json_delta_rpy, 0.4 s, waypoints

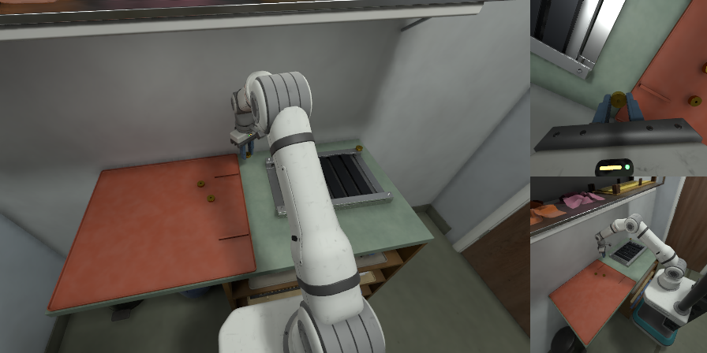R 706 72 903, 0 0 -100, -56 83 0, 27. Base. Camera 2 135 1519, 67 -13 -73, -19 -98 0

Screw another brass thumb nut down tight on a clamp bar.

{"arm": {"position": {"x": 0.6, "y": -75.0, "z": -5.1}, "rotation": {"roll": -0.2, "pitch": 0.2, "yaw": 11.4}, "grip": 0.00}, "base": {"forward": 0.1, "left": 0.0, "turn_left": 0.0}}
